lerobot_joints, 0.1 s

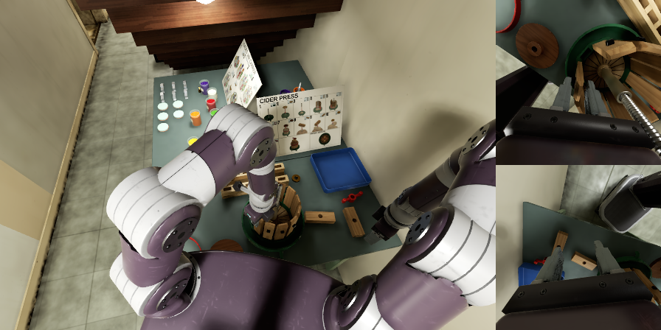R joints 29 35 27 111 0 8 -80, 339 -343 215, 0 0 -100, -78 63 1, 60. L joints -31 24 52 95 0 10 -96, 322 34 195, -1 1 -100, 80 -60 -1, 28. Torso joints 885. Base. Camera 13 12 970, 56 11 -82, 19 -98 0
{"right_j1.pos": 28.9, "right_j2.pos": 35.0, "right_j3.pos": 26.6, "right_j4.pos": 110.8, "right_j5.pos": 0.3, "right_j6.pos": 7.7, "right_j7.pos": -80.3, "right_grip.pos": 63, "left_j1.pos": -30.6, "left_j2.pos": 23.6, "left_j3.pos": 51.8, "left_j4.pos": 95.0, "left_j5.pos": -0.4, "left_j6.pos": 10.0, "left_j7.pos": -96.1, "left_grip.pos": 30, "t1.pos": 885.4, "forward.pos": 0.0, "left.pos": 0.0, "turn_left.pos": 0.0}

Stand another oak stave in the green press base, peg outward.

{"right_j1.pos": 28.9, "right_j2.pos": 35.0, "right_j3.pos": 26.6, "right_j4.pos": 110.8, "right_j5.pos": 0.3, "right_j6.pos": 7.7, "right_j7.pos": -80.3, "right_grip.pos": 63, "left_j1.pos": -30.8, "left_j2.pos": 23.6, "left_j3.pos": 51.8, "left_j4.pos": 95.1, "left_j5.pos": -0.8, "left_j6.pos": 10.0, "left_j7.pos": -95.5, "left_grip.pos": 30, "t1.pos": 885.4, "forward.pos": -0.1, "left.pos": 0.1, "turn_left.pos": 0.0}
